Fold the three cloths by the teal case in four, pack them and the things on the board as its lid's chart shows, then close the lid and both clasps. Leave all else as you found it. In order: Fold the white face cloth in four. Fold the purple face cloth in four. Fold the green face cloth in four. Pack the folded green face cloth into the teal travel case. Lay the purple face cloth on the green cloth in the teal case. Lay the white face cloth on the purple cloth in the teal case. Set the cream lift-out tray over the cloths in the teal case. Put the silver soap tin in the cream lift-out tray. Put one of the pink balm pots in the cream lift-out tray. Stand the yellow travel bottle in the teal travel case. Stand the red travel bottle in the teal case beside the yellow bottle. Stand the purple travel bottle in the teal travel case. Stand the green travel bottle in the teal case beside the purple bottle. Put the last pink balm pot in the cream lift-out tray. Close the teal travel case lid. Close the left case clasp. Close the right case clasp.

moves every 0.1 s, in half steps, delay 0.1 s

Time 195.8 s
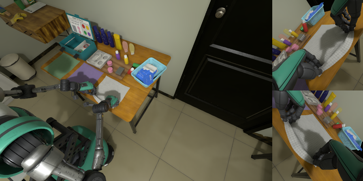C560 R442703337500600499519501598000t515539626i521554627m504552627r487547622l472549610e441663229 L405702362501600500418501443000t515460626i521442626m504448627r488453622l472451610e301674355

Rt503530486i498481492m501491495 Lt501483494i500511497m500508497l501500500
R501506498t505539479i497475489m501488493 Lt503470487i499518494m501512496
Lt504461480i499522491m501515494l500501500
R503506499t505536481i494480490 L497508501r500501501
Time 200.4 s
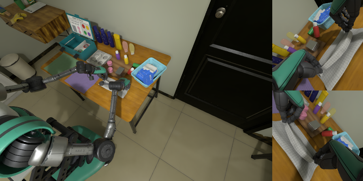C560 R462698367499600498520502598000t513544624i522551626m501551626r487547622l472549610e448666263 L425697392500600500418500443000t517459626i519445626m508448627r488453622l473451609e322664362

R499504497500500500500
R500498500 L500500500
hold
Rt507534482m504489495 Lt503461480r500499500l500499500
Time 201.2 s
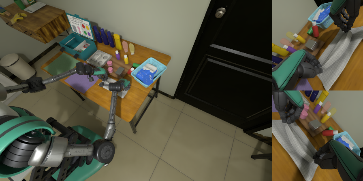C560 R462699367499600499520502598000t513544623i521555626m503557625r487555622l471558610e447666262 L425698391501600500418501443000t517458624i520441625m505445626r487443622l471442610e321665362

R500496500t501478501i500517499m501514500r501509499l501506499 L500494500m499486499r501490499l501492499
R498494499500498500500t500492500i500509500m500507500r501505500l502505499 Lt499507500i501496500m499494500l501494499
Rt500499500i500502500l501504499 Lt500501500m500499500l501496499
hold
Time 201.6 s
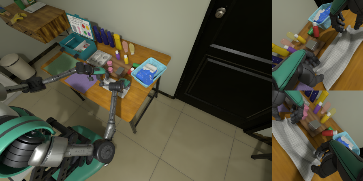C560 R462698367500600499519502598035t515521624i521571625m504571625r488568621l472569610e448666262 L425697391501600500418501443033t515478624i521429626m504429625r487430622l472430610e321665362

R500500500
hold
R499498502 L500498500
R500490500m500499500 L500490500e501492509
R500480500 L500480500
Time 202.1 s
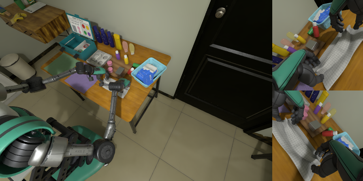C560 R461698367499600498519502598033t515523624i521570625m504571625r488570622l473573609e448666262 L425697391501600500418501443032t515477624i521429626m504430626r487430622l472427609e321664362

R500468500 L500468500
R500460500 L500458500
R501456498 L500452500
R500456500 L500454500499500502500
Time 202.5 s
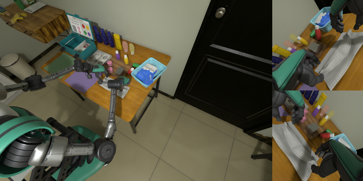C560 R462690367500600499519501598033t515523624i521570625m504570625r488570622l473573609e449664263 L425689391501600500418501443032t515477624i521429626m504430626r487430622l472427609e322662364

R498464499 L500462500
R500474500 L501474498
R500486500 L501486498
hold
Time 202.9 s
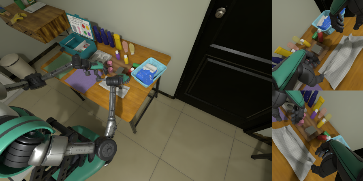C560 R462685367500600499519501598032t515523624i521570625m504570625r488570622l473573609e451663264 L425683391500600500418500443032t515477624i521429626m504430626r487430622l472427609e324660365

hold
hold
R496504498500498500500t500505500i500495500m500495500r500494500l500494500 L499504497500504500500t500494500i500506500m500506500r500506500l500506500
R493510497500494500500t500511500i500489500m500490500r500488500l500489500 L501510494500508500500t500489500i500512500m500512500r500511500l500511500
R490520498500488500500t500511500i500488500m500489500r500488500l500488500 L501518487500512500500t500488500i500513500m500512500r500512500l500512500
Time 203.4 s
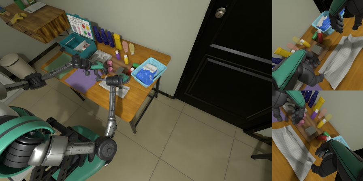C560 R461685367500600499518502598027t515525624i521568625m504568625r488567622l472569609e451663264 L425684391500600500417500445026t515474624i521432626m504433626r487433622l472430609e323660365

R487526499500484500500t500509500i500494500m500495500r500494500l500495500 L502524486500514500500t501496499i500503499m500502499r500506500l500507500
R487530499500482500500t500503500i500496500m500496500r500497499l500497500 L504528486500518500500t502486496i499508497m500504498r500503500l500503500
R487530501500482500500t500503500m500497500 L505530487500518500500t500498500i500502500m500502500
R488530502500484500500t500505499i500495499m500498500r500499500 L507532490500518500500t500495498i500504499m500503499r500501500
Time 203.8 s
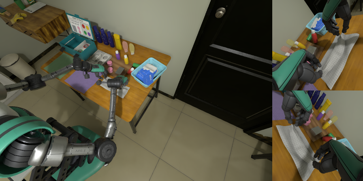C560 R459691366500600498506502600009t515535624i521558626m504559625r488558622l472561609e450664263 L426689388500600500411500454004t516461622i521443624m504441625r487442622l472440609e322661365

R488532503500486500500t500501500i500499500m500499500 L508534491500516500500t501487494i499509497m500505498
R488536503500490500500 L509536493500510500500t500503501i500499500m499500500
R489536506 L509536493t500495499i500503499m500501500
R491530505 L507530494t500503502i500500501m500499501
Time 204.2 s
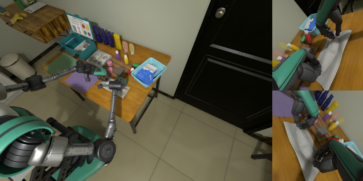C560 R456699367500600498497502600005t515537624i521557626m504557625r488557622l472560609e448665263 L428697386500600500407500463000t515459622i521446624m504444624r487442622l472440609e323663363

R494522504 L506522496t500505502i500497501m500499501
R496512500 L503512497t500500501i500499500m500500501r500505500l500505500
Lt500504502i500498501m500499501r500501500l500501500
Lr500499500
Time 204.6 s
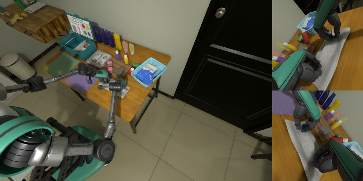C560 R455702368500600498498502600005t515536624i521557626m504557625r488557622l472560609e447666263 L429700386500600500407500463001t515460623i521445625m504444625r487445622l472442609e323664362

hold
Lt500501500
hold
hold
R500500500
L500500500
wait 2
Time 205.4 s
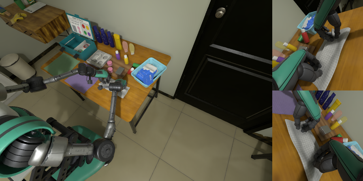C560 R455702368500600498498502600005t515536624i521557626m504557625r488557622l472560609e447666263 L429700386500600500407500462005t515463624i521443626m504443625r487442622l472441609e323664362

L498500499
R500500500 L500500500
R503500508 L503500508
R509500515 L509500515500502500500
R514498519 L513500521
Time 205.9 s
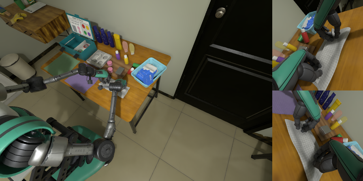C560 R455702368500600498498502600006t515536624i521557626m504557625r488557622l472560609e447666263 L429700386500600500407500463005t515463624i521443626m504443625r487442622l472441609e323664362

R513498521 L514498519
R513498521 L514498519
R512498518 L512498518
R508500512 L507500514
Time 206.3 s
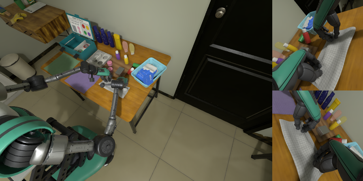C560 R458702373500600498498502600006t515536624i521557626m504557625r488557622l472560609e447666268 L432700390500600500407500463005t515463624i521443626m504443625r487442622l472441609e327661362

R502500505
L500498500
hold
hold
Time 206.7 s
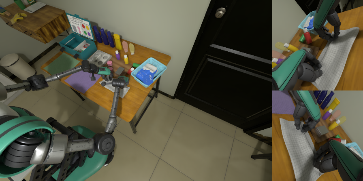C560 R459702374500600498498502600006t515536624i521557626m504557625r488557622l472560609e447666270 L433700392500600500407500463005t515463624i521443626m504443625r487442622l472441609e328660362

R501488498500498500500t500497500i500504500m500504500r500504500l500503500 L500490500t500503500i500497500m500497500r500497500l500497500
R501478498t500491500i500510500m500509500r500509500l500508500 L499478502t500508500i500491500m500492500r500492500l500492500
R503470499501502498500t500489500i500512500m500511500l500509500 L497470503500496500500t500512500i500488500m500488500r500491500l500489500
R505470498501508498500t500491500r500509500l500509500 L495470502500492500500r500491500l500491500
